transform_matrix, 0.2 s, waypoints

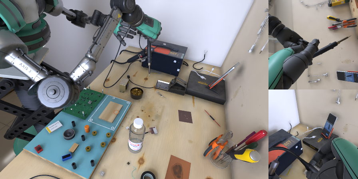R 586 -72 303, 10 60 -79, 99 -14 1, 2, tips 13 36 123, 16 59 125, 7 45 62, -11 43 56, -22 42 51. L 533 20 267, 95 -6 -32, -5 94 -33, 0, tips 64 -95 80, 23 -80 105, 5 -84 111, -14 -78 106, -32 -69 91. Base. Camera 434 -728 558, 13 76 -64, 99 -10 7
right matrix: 0.108 0.990 0.096 0.586 0.787 -0.144 0.600 -0.072 0.608 0.011 -0.794 0.303; gripper: 0.002; thumb: 0.013 0.036 0.123; index: 0.016 0.059 0.125; middle: 0.007 0.045 0.062; ring: -0.011 0.043 0.056; little: -0.022 0.042 0.051
left matrix: -0.321 -0.054 0.945 0.533 -0.328 0.943 -0.058 0.020 -0.888 -0.329 -0.321 0.267; gripper: 0.000; thumb: 0.064 -0.095 0.080; index: 0.023 -0.080 0.105; middle: 0.005 -0.084 0.111; ring: -0.014 -0.078 0.106; little: -0.032 -0.069 0.091
base: 0.000 0.000 0.000

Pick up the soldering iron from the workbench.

right matrix: 0.130 0.985 0.109 0.582 0.760 -0.170 0.628 -0.067 0.637 0.001 -0.771 0.321; gripper: 0.000; thumb: 0.019 0.058 0.114; index: 0.020 0.037 0.115; ring: -0.010 0.042 0.056; little: -0.021 0.042 0.051
left matrix: -0.321 -0.052 0.946 0.524 -0.328 0.943 -0.059 -0.019 -0.889 -0.330 -0.319 0.257; middle: 0.005 -0.085 0.112; little: -0.032 -0.068 0.091
